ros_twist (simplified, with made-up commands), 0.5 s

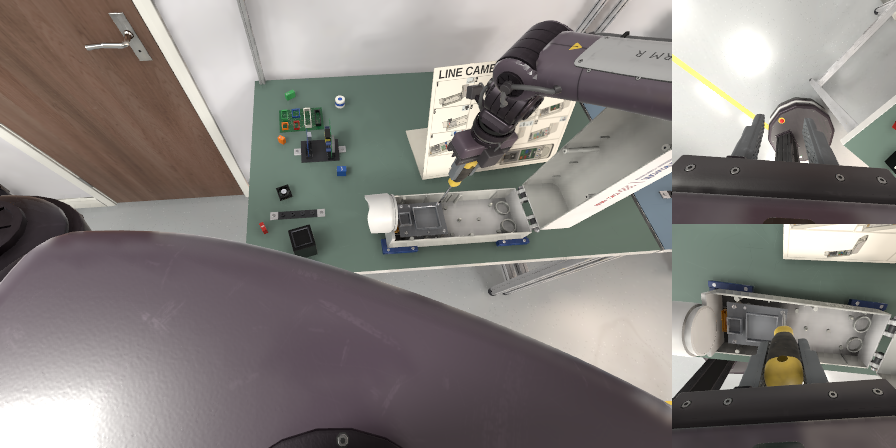R 558 -117 1052, 0 0 -100, 59 -80 0, 31. L 108 539 1054, -1 0 -100, 87 -50 0, 44. Base. Head 20 66. Camera 110 23 1601, 38 14 -91, 34 -94 0

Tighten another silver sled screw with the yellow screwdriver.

right_twist: {linear: {x: 0.004, y: -0.002, z: -0.008}, angular: {x: 0.01, y: 0.01, z: 1.71}}
right_gripper: {position: 0.000}
left_twist: {linear: {x: 0.000, y: 0.000, z: 0.000}, angular: {x: 0.00, y: 0.00, z: 0.00}}
left_gripper: {position: 0.044}
cmd_vel: {linear: {x: 0.000, y: 0.000}, angular: {z: 0.000}}
head: {pan: 0.00, tilt: 0.00}
